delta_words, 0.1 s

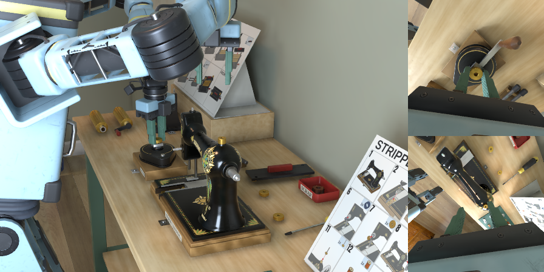R 20 345 1269, 0 100 0, 99 0 -11, 50. L -135 609 1601, 0 100 0, 65 -1 76, 27. Base. Camera 696, 0 35 94, 100 0 0

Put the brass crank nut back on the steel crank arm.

R right 0 L left 1 down 2 cw 20 open 15 B500500500
